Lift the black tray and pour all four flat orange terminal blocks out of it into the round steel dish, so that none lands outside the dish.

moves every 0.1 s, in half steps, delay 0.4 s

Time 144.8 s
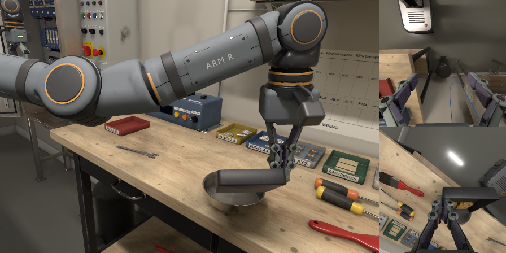C520 R543552348508600500400508504002e461521346 L332539514500600500421500562106e268459469

R512474561451472489500
R505482564449474487500
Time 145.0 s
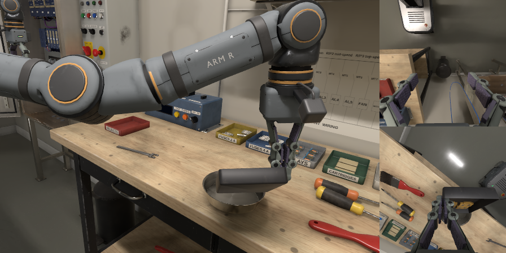C520 R544551348509600497400509502002e462521348 L332539514500600500421500562106e268459469

R499490565448474485500
R493498564448478483500
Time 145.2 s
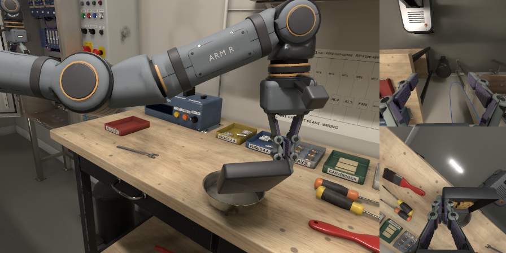C520 R546549352510599488401509494002e463520355 L332539514500600500421500562106e268459469

R487502563452480482500
R484504554458484483500
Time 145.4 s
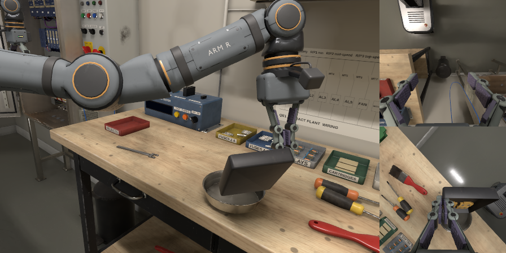C520 R547547357514595474402511484002e463521361 L332539514500600500421500562106e268458469

R484504544466488484500
R484504534472492487500
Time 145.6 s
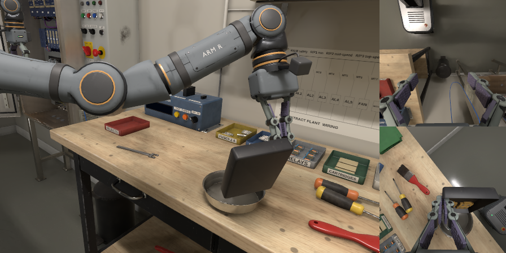C520 R548546363521589460404512475002e463526366 L332539514500600500421500562106e268459469

R485502530476492488500
R485502528476494488500
